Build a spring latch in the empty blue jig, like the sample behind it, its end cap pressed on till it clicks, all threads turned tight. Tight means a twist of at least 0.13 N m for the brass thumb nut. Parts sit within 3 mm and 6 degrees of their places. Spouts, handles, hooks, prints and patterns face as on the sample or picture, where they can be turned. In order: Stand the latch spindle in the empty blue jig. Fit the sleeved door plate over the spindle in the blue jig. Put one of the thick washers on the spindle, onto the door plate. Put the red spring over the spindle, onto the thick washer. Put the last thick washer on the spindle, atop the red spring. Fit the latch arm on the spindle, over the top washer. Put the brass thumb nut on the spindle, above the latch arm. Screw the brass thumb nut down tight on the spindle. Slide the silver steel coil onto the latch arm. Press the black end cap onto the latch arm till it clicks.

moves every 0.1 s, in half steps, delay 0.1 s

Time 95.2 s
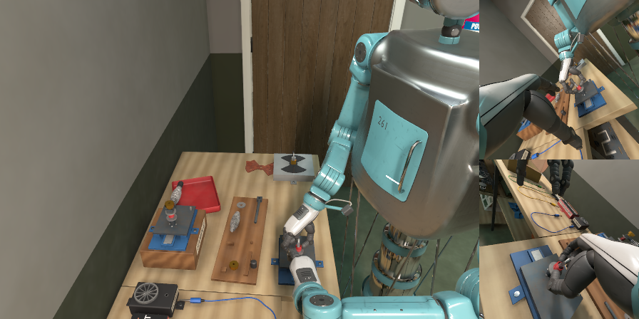C532 R534689431501599489409497459011t518528607i518563609m507545567e582644515 L528670388495590544512544411096t515512623i524395624m506394625e599627342

Rt499494499m500499505
Rm500500504
hold
R500496500
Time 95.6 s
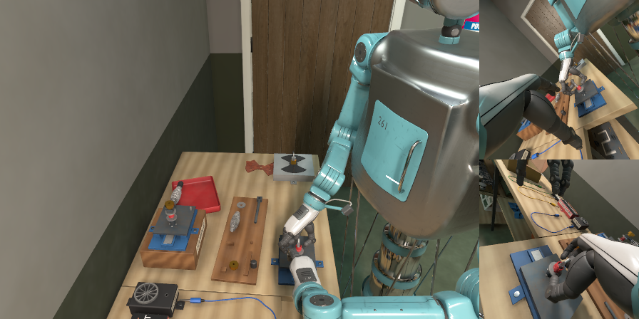C532 R534689431501599489409497459026t516519606i516575608m507543573e582644515 L528670388495590544512544411096t515512623i524395624m506394625e599627342

R500482500
R500464500
R497446503
R494440510502498501500
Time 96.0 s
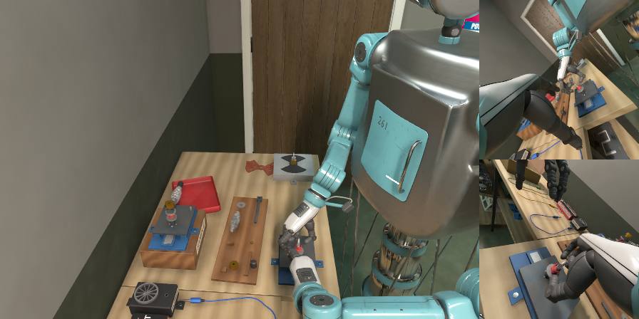C532 R534684431501599489409497459026t516519606i516575608m507544574e582644514 L528670388495590544512544411096t515512623i524395624m506394625e599627342

R477460538500498506500
R460486568501496508500
R447502586502496510500e476472585
R443508591502496510500
